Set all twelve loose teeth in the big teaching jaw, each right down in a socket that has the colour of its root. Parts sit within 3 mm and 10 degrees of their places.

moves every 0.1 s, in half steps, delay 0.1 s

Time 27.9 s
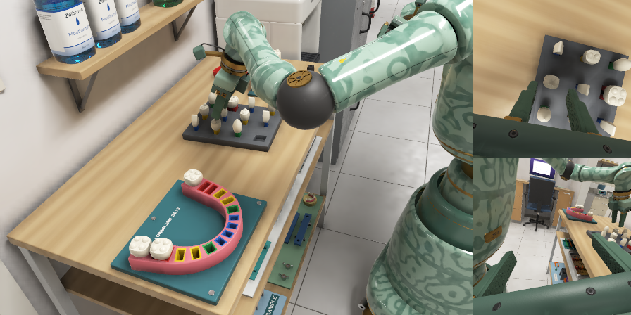C538 R601612506451510413418460541110e701610548 L481627463466593511533500594042e522578387

hold
hold
L489520502
L481542504501502502500
L485552503
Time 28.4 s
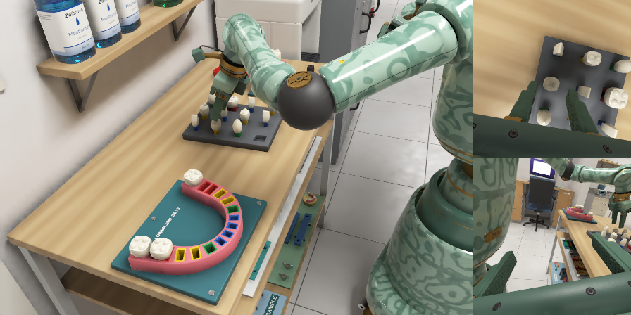C538 R601612505451510413418460541110e701610548 L480629463466593512533500594042e522578387

L494544501500500502497
L500526500
L500512500500500500500
hold
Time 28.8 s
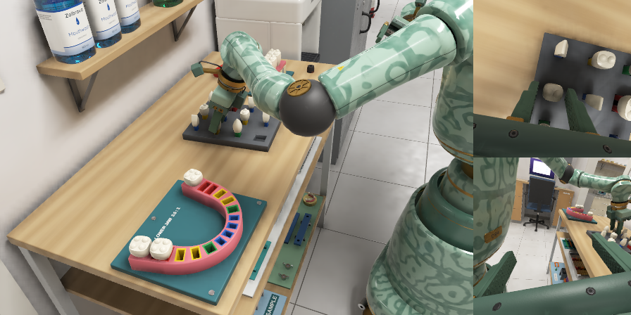C538 R601612506451510413418460541110e701610548 L478637463465593512534501594039e523582389

hold
hold
L500500500500500500461
hold
hold
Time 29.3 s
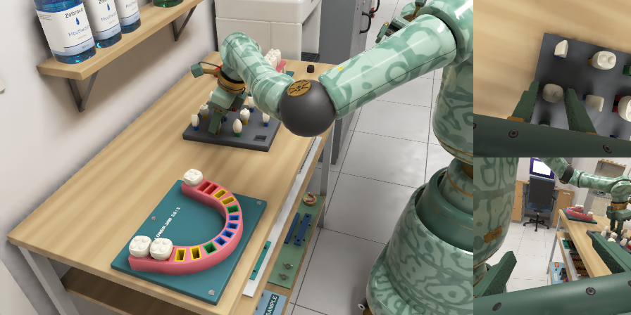C538 R601612506451510413418460541110e701610548 L478638463465593512534500594026e523582389

hold
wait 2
L502470499
L502440499
L500412490
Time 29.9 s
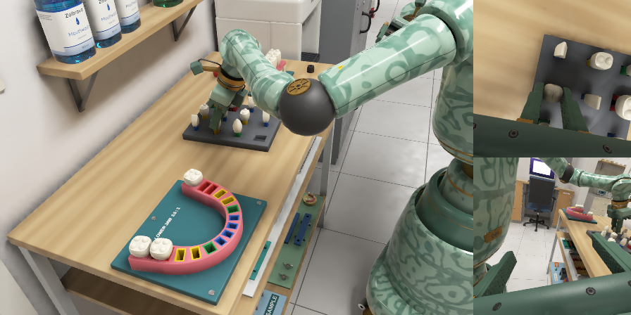C538 R601612506451510413418460541110e701610548 L478634463465593512534500594025e523582389

L500404475500498500500
L498426442500494500500
L495456410500492500500
L493482391500492500500
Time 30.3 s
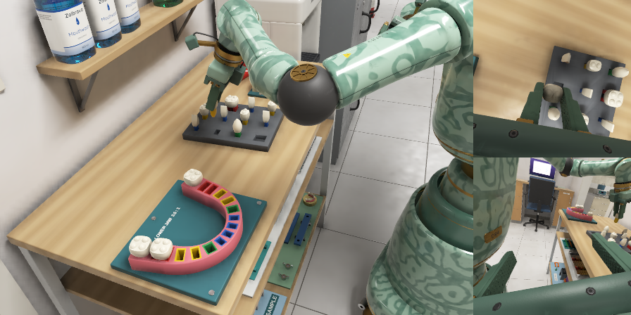C538 R601612506451510413418460541110e701610548 L478618455465593511531500595025e522573383

L492494387500492500500
L493498385500490500500
L494500388500490500500
L494500388500490500500
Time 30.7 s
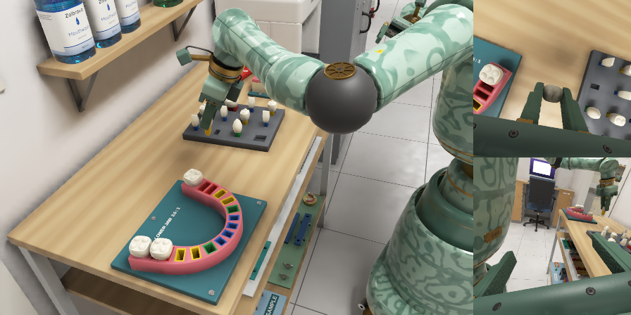C538 R601612505451510413418460541110e701610548 L476617432464593510525500597025e530565365

L492498387498492500500
L493498385499490498500
L494498388500490500500
L494498388500490500500
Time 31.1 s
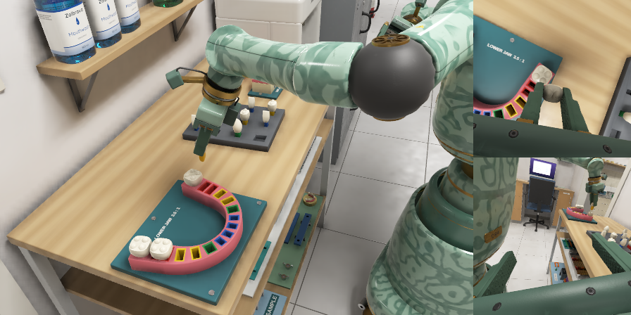C538 R601612506451510413418460541110e701610548 L474617408464593507518500598025e540552352

L494498388500492500500e543456473
L492500387500492500500
L492500387500490500500
L494498388498490500500
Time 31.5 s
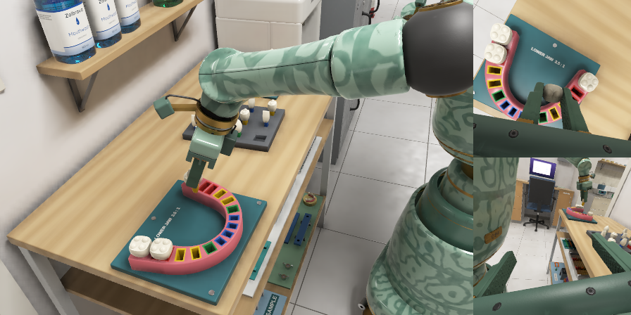C538 R601612505451510413418460541110e701610548 L473617385464593505512500599025e550541346

L495498392498492500500
L496498415500494500500
L497500437500494500500
L498500456
